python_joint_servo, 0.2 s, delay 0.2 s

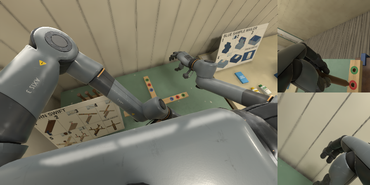R joints -19 71 -20 112 -12 -12 77, 507 -351 242, 37 11 -92, 91 14 38, 54, tips 16 11 123, 27 82 125, 6 82 125, -16 82 121. L joints 91 6 -120 111 9 -16 48, 171 -214 202, 17 -20 -97, 66 75 -4, 7, tips 17 -36 122, 24 -58 124, 6 -61 123, -13 -56 121. Torso joints 858. Base. Head -14 64. Camera 110 -17 791, 42 -11 -90, -25 -97 0
right.servo_j([-0.337, 1.231, -0.345, 1.954, -0.202, -0.215, 1.336])
right.gripper.move(0.054)
right.move_thumb(0.016, 0.011, 0.123)
right.move_index(0.027, 0.082, 0.125)
right.move_middle(0.006, 0.082, 0.125)
right.move_ring(-0.016, 0.082, 0.121)
left.servo_j([1.581, 0.098, -2.089, 1.946, 0.162, -0.276, 0.831])
left.gripper.move(0.007)
left.move_thumb(0.017, -0.036, 0.122)
left.move_index(0.024, -0.058, 0.124)
left.move_middle(0.006, -0.061, 0.123)
left.move_ring(-0.013, -0.056, 0.121)
torso.move(0.858)
base.move(0.000, 0.000, 0.000)
head.move(-0.250, 1.120)

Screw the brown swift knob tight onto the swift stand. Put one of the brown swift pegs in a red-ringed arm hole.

right.servo_j([-0.337, 1.230, -0.345, 1.951, -0.201, -0.212, 1.336])
right.move_thumb(0.016, 0.010, 0.123)
right.move_middle(0.006, 0.083, 0.125)
right.move_ring(-0.015, 0.083, 0.121)
left.servo_j([1.584, 0.092, -2.090, 1.942, 0.168, -0.275, 0.831])
left.gripper.move(0.000)
left.move_thumb(0.019, -0.051, 0.117)
left.move_index(0.024, -0.053, 0.122)
left.move_middle(0.006, -0.051, 0.119)
left.move_ring(-0.014, -0.056, 0.121)
